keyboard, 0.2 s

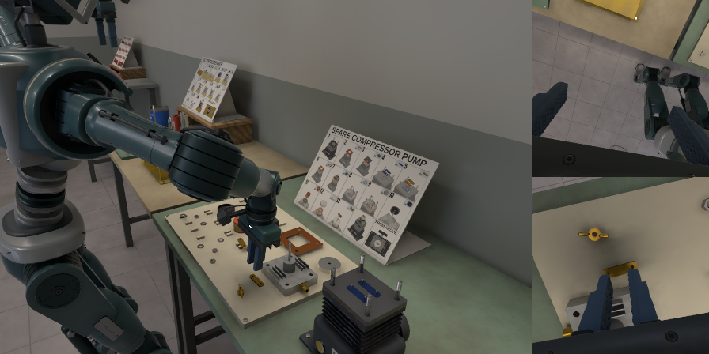R -25 544 740, -11 99 3, -53 -9 84, 19. L -516 93 1309, 0 100 0, 60 0 -80, 110. Base. Camera 605, 0 40 92, 100 0 0

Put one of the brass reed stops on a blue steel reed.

R> f1
